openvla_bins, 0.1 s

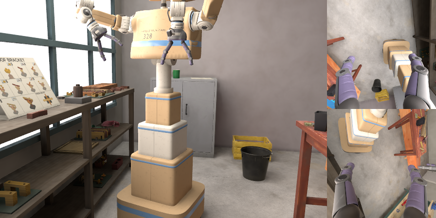R -283 -317 1504, 60 79 16, 72 -44 -53, 126, tips 0 -74 146, 0 74 147. L 61 -220 1278, -1 99 17, -89 -9 45, 126, tips 0 75 146, 0 -74 147. Base. Camera 1078, 1 -99 -17

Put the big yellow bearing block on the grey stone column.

117 130 140 123 134 119 255 128 128 128 128 128 128 128 128 128 128 128 128 255 128 128 128 128 128 128 128 128 128
